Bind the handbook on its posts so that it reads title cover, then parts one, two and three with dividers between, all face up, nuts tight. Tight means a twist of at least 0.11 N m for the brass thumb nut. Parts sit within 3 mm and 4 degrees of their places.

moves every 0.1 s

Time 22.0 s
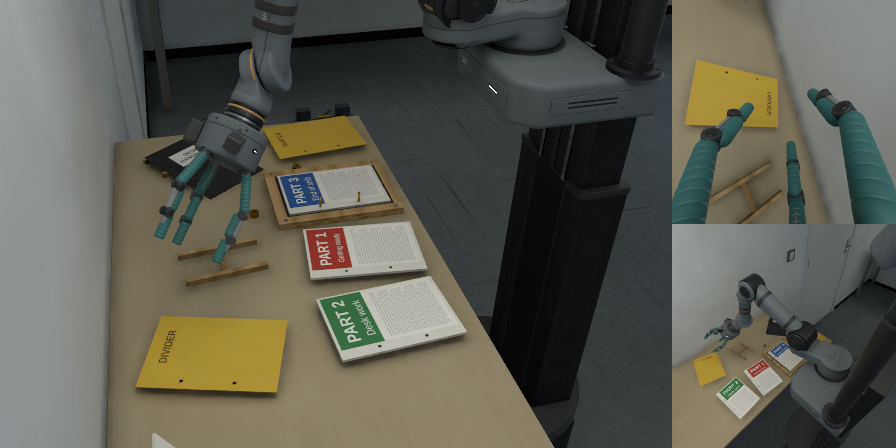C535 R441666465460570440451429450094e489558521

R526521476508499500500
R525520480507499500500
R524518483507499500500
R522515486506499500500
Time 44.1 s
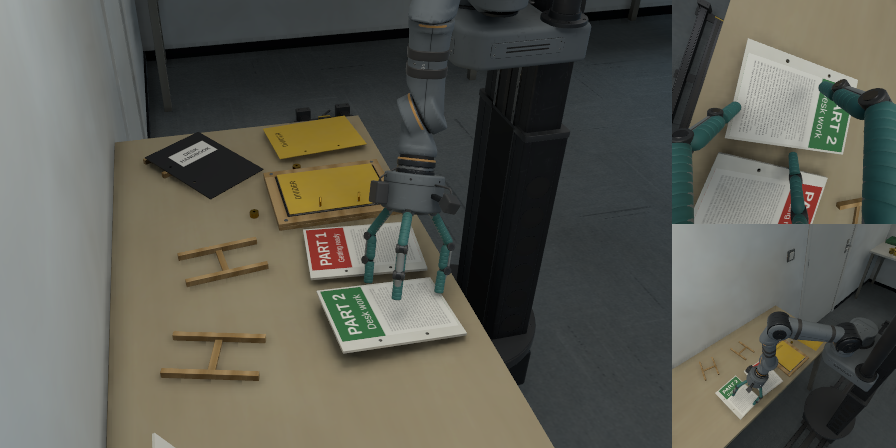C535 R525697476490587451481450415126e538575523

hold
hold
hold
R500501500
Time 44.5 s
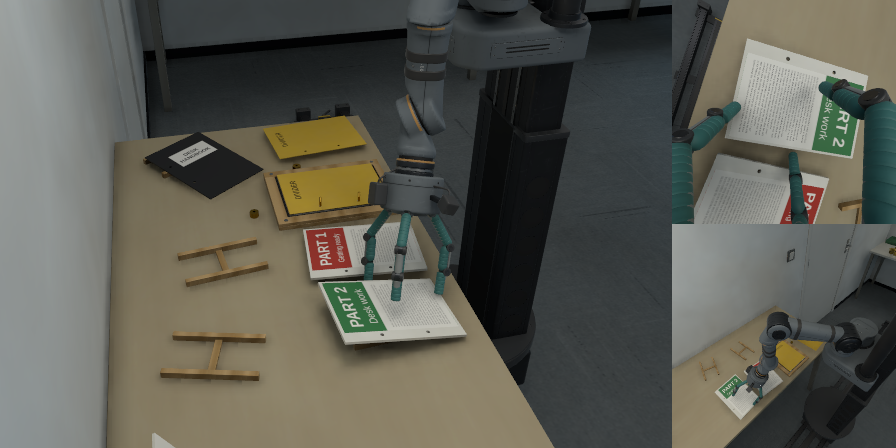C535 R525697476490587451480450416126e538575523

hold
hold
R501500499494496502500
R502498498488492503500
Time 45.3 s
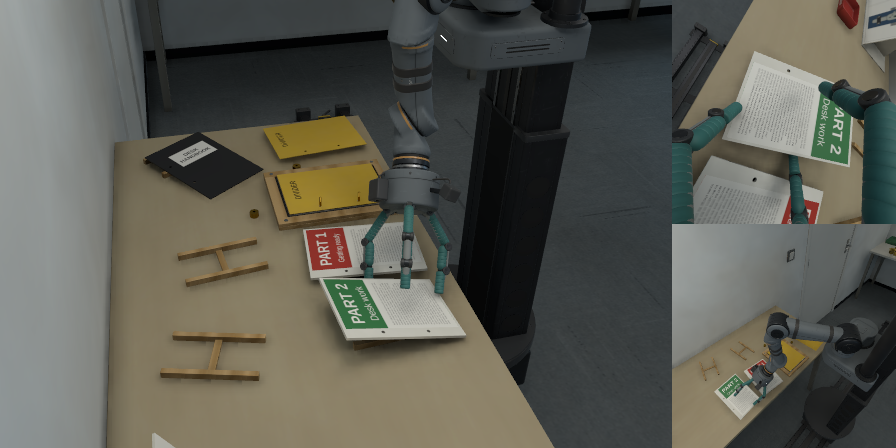C535 R526695476494571430494430429126e530584527

R502498501485494502500
R501498501484494501500
R502499502484494501500
R501499502484494501500
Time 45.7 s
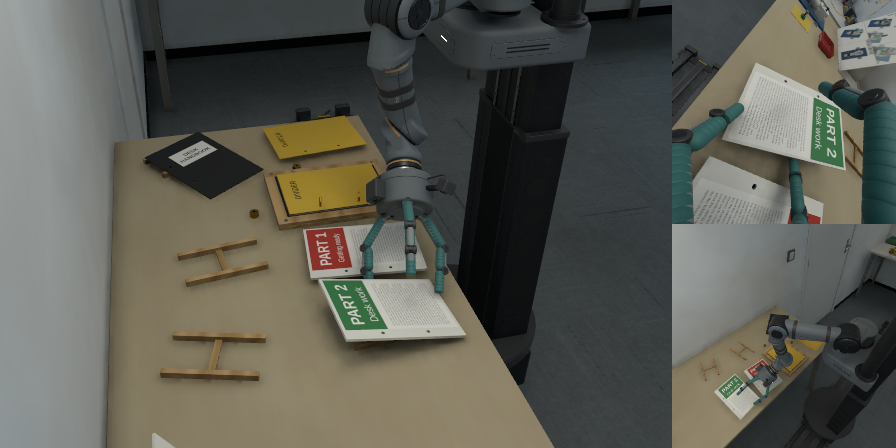C535 R528694476500553415500415447125e521597534

R501499502484494501500
R500498503485496499496
R497494502491500494500
R494490500497503489484
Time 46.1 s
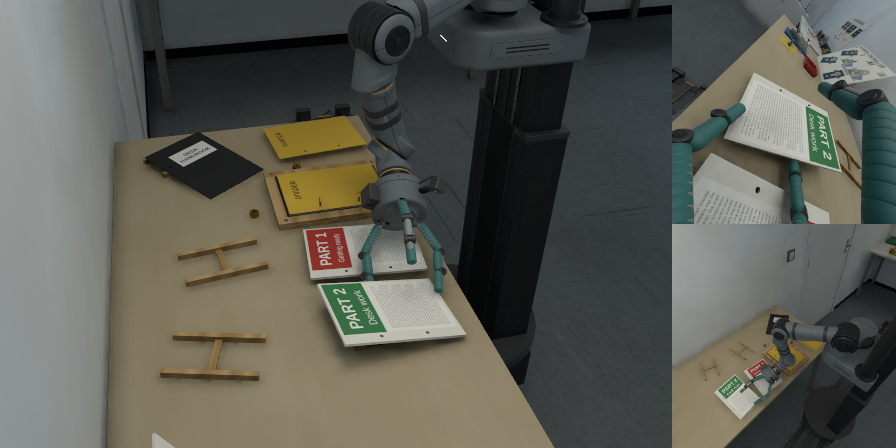C535 R528693477506534406498406465122e515609542

R491489499499504487500
R491491500499504488480
R491493502500504489500
R491494502500504489480
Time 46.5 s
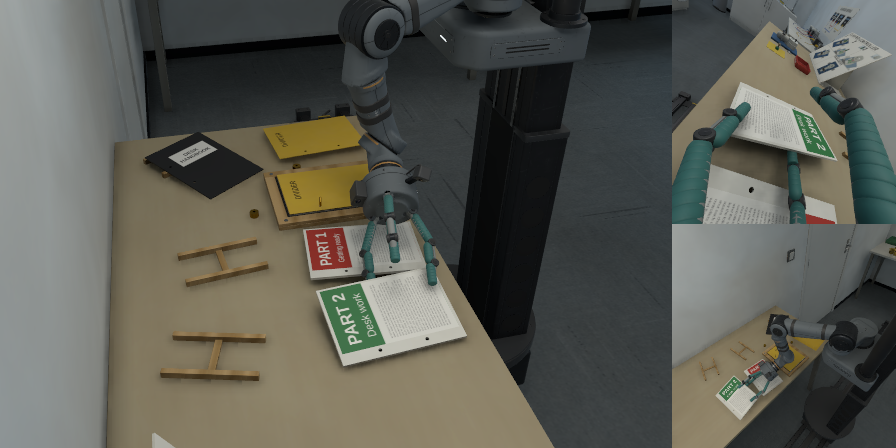C535 R524689478506533406478408467098e511606543

R491495501500504489500
R491496501500504489480
R491497501500504489500
R492497501501504489480
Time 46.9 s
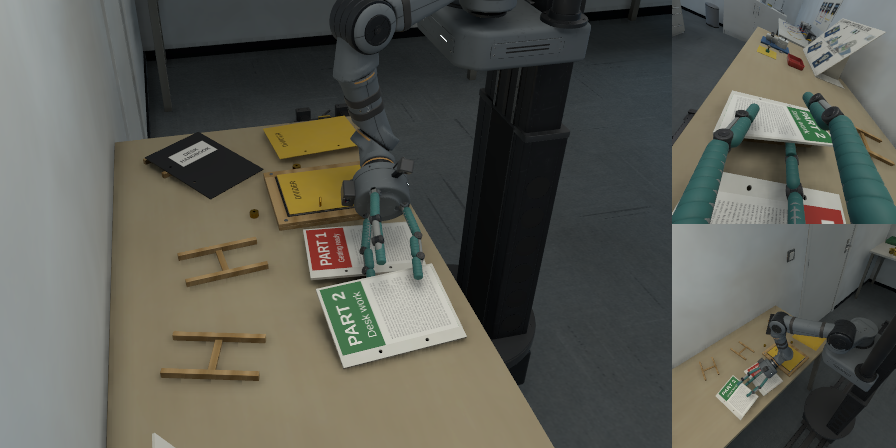C535 R520687478506532405460414469074e508605544

R493499501501504489500
R493501501501504488481
R493503501500504489500
R493504501500504489479
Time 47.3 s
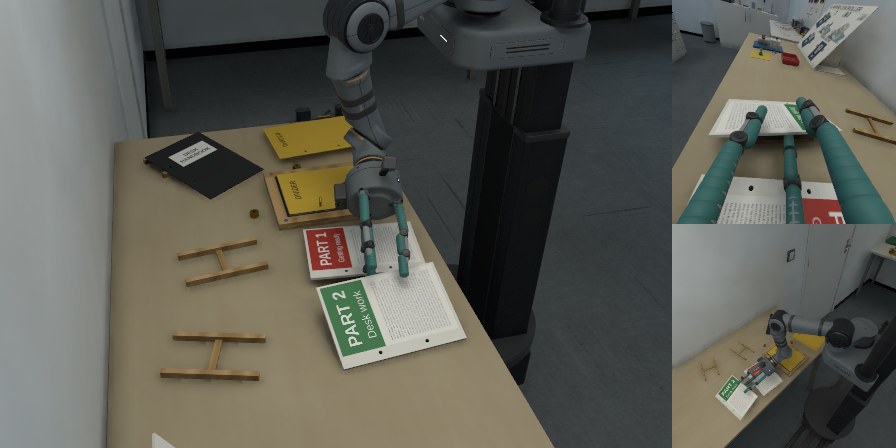C535 R517687478506532405444423471050e505605544

R494505501501504489500
R495505501501504489480
R495505502501504489500
R496506502501504488468
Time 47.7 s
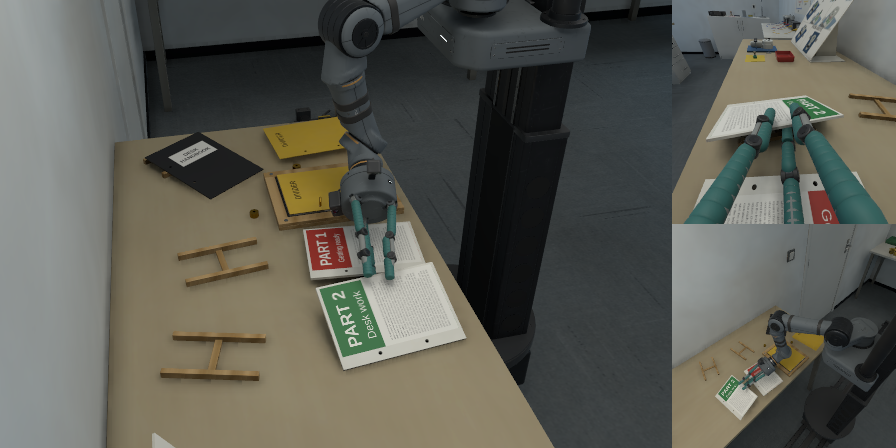C535 R514689479506532405429434473024e503607545

R496507501501504488500
R497506500500504490500
R498503500500503494500
hold
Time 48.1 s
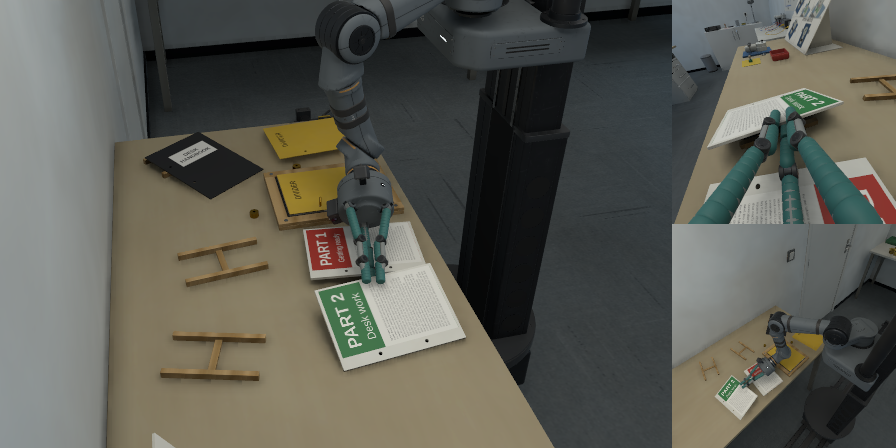C535 R513692479506531405419446477011e502610545

R500498501
R501496500
R500492500
R500488500
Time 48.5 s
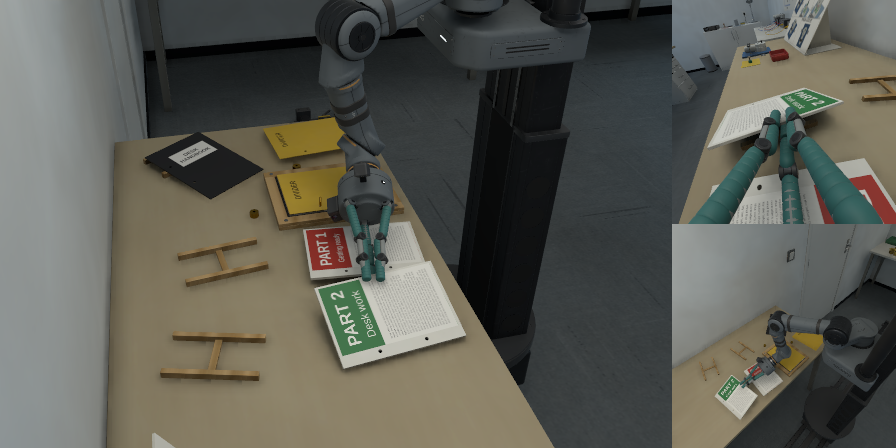C535 R513690479505532405419446477010e502608545

R500485500
R501484500
R500490500
hold
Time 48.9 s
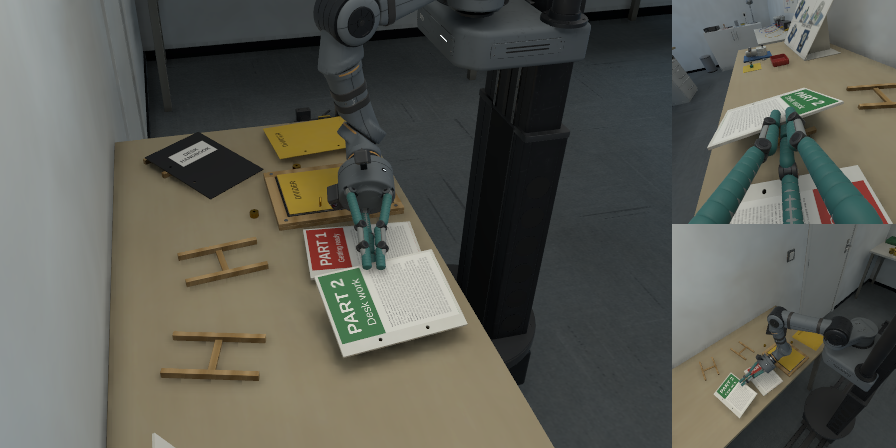C535 R513684479505532406419446477010e501602545

hold
hold
hold
R497499515499500499500
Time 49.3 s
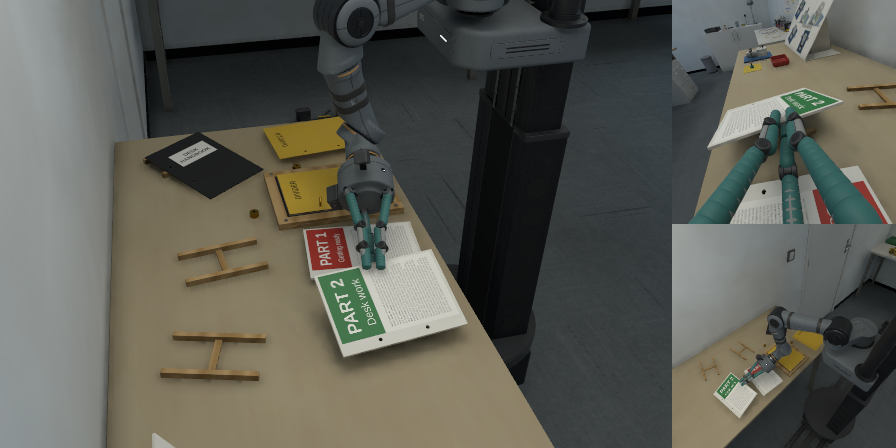C535 R513684479505532405419446477010e501602545

R493499531498501499500
R490499543497501499500
R490500548497501499500
R489500550497501499500
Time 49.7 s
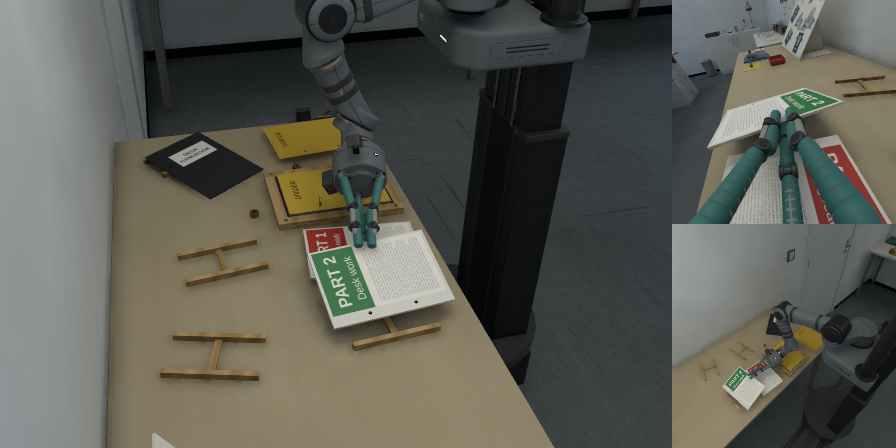C535 R509684496504529404418446480010e490606562

R489499550497501499500
R489499550497501499500
R489499550497501499500
R489500550497501499500
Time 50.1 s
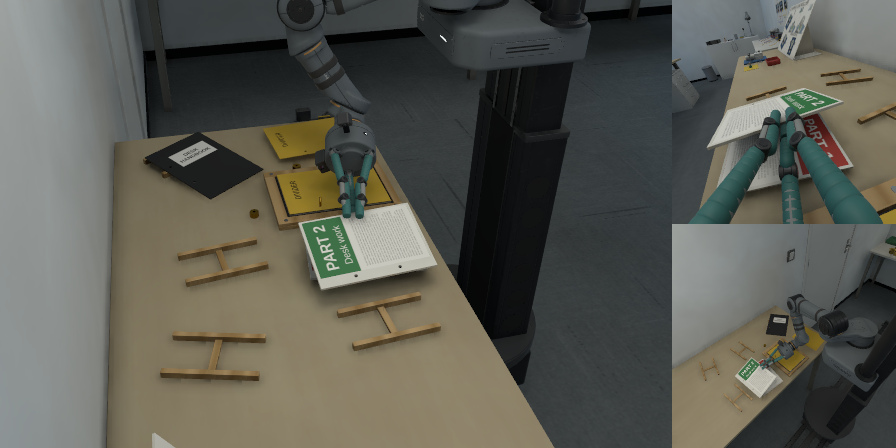C535 R504684518502525403417446485010e480611592

R489500550497502499500
R489500551
R490500550498501500500
R490500550497501500500
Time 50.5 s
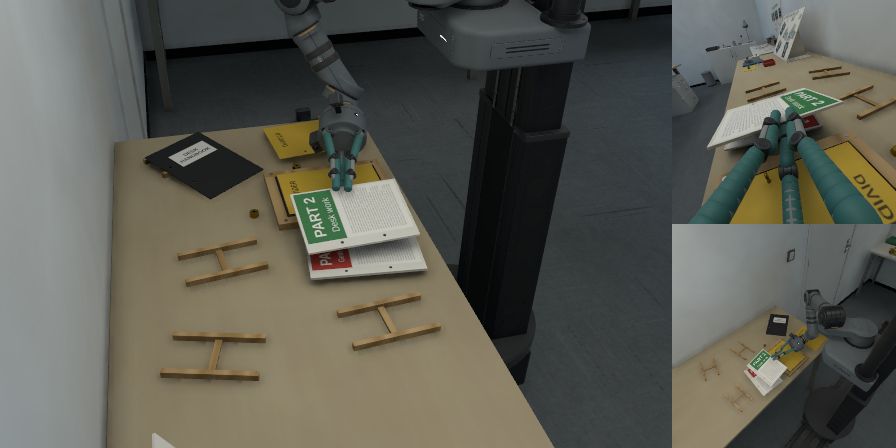C535 R500684540499521402417446489010e478614623

R489500550497501499500
R489501550498501499500
R489501550498501499500e513498549
R490500548498501499500
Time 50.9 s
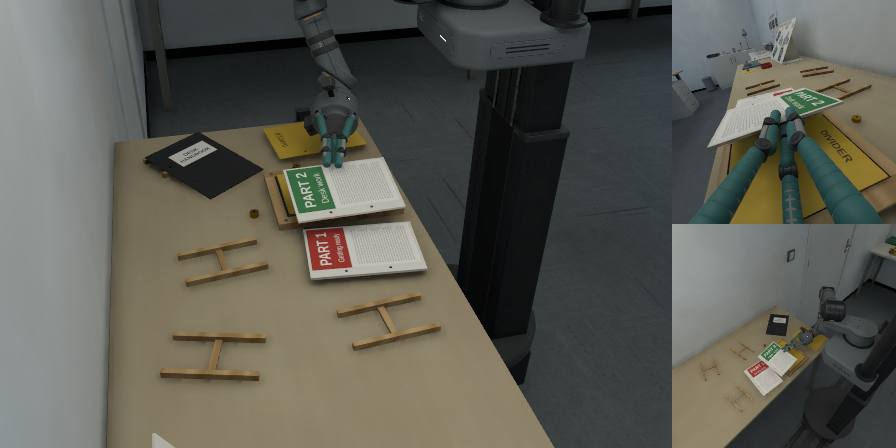C535 R495684562497517402416447493010e482615648

R490499544
R491499537
R493499529
R497499515
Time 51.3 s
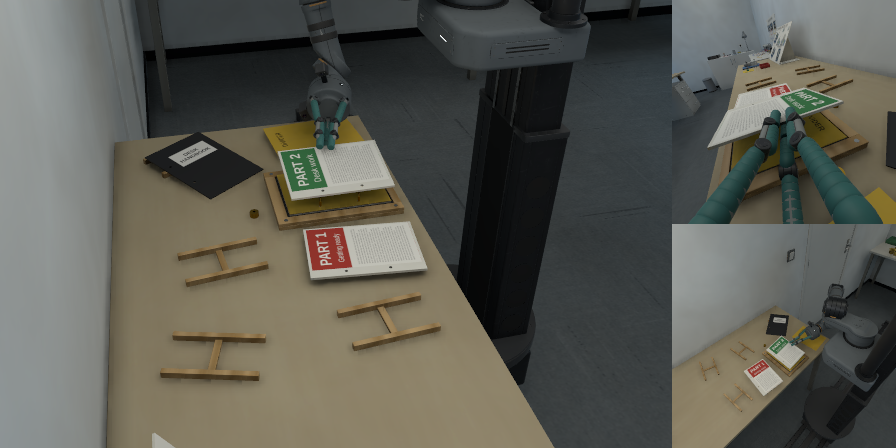C535 R491684579497517401415447494010e485613661

R499500505
R500500500
R500500500499500500500
hold
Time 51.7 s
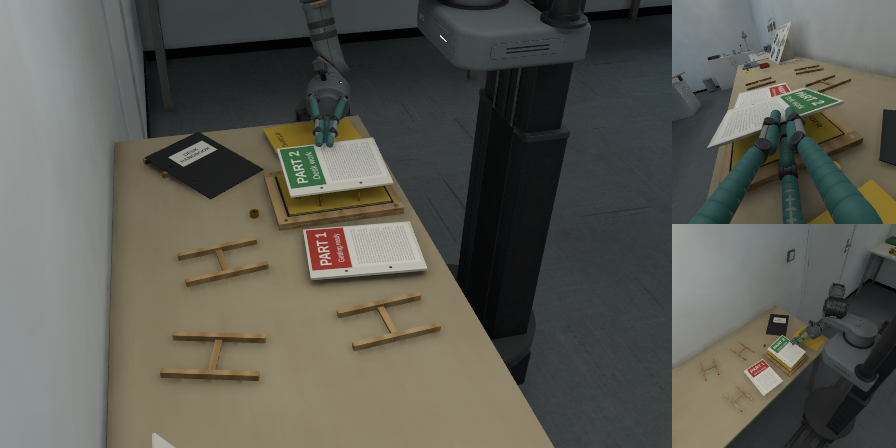C535 R491684580497517401415447494010e486613662

R500500500
hold
hold
hold
R499503500499501499500
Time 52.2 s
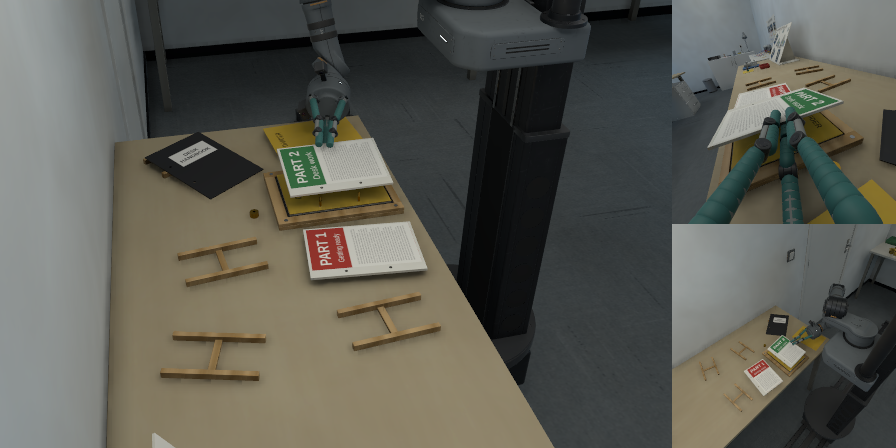C535 R491684580497516401415447494010e486614662

R498506500
R498508501
R499509501
R500508500
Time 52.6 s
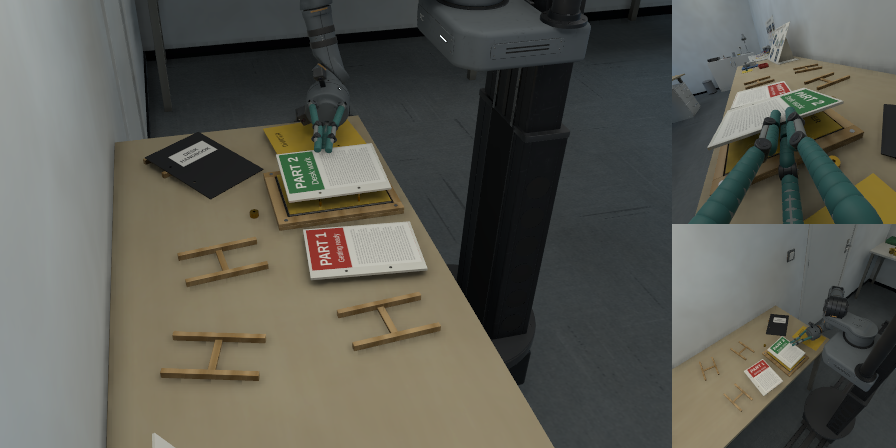C535 R490688580496515401415447495010e486618662

R500506500
R500504501
hold
R499501501
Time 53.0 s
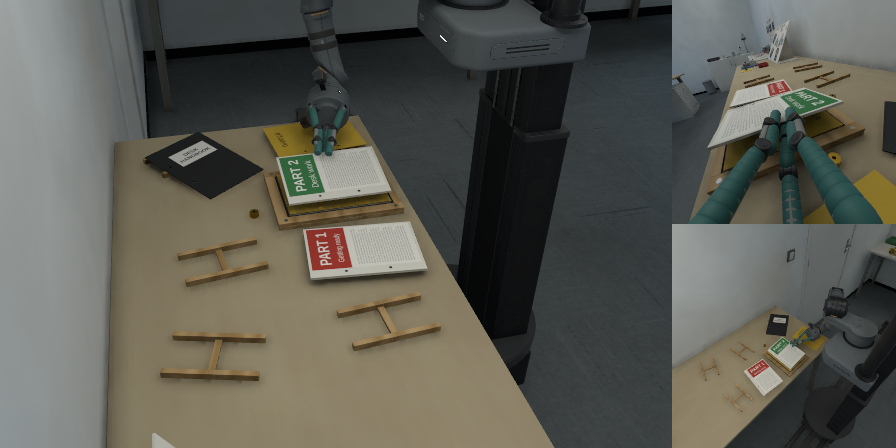C535 R490689580496515401415448495010e486619662

R498501500
R500501499
R501501499
R502501500
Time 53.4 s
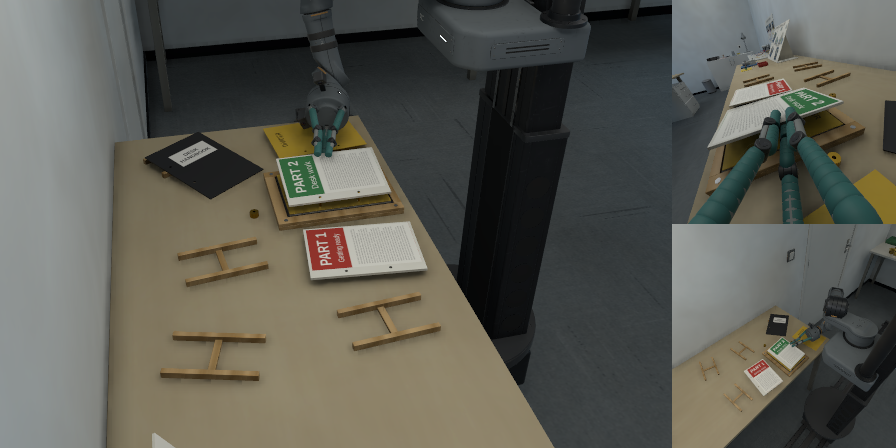C535 R490690580496516401415448495010e486620661

R502501501
R501502501499500500500
R499503500
hold
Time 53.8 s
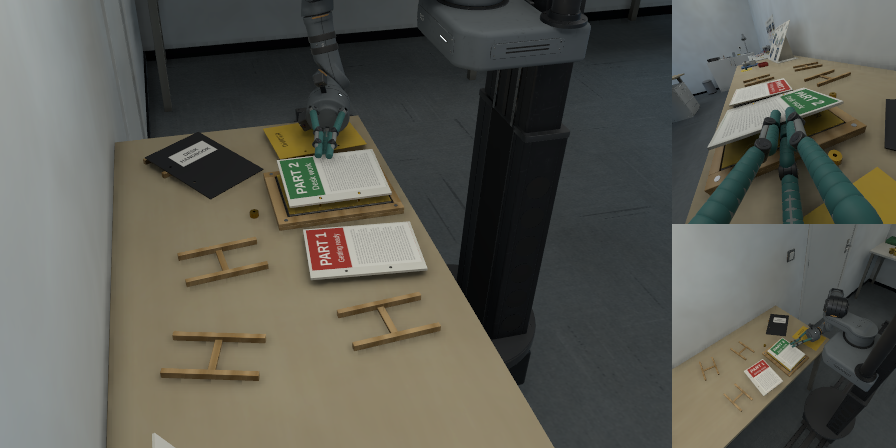C535 R490691580496515401415447495010e487621661

hold
R500500500
hold
hold
R500502500
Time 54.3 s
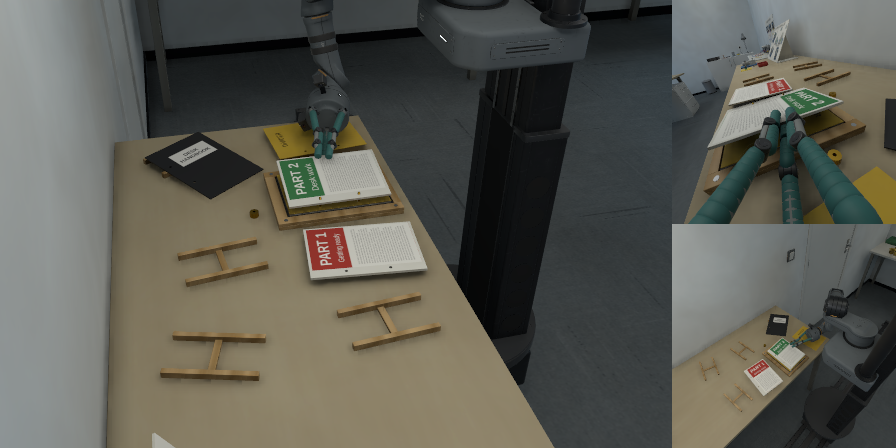C535 R490691580496515401415447495010e487621661

R500505500500500500510
R500503500500500500508
R500500501500500500518
R500497501504500499500
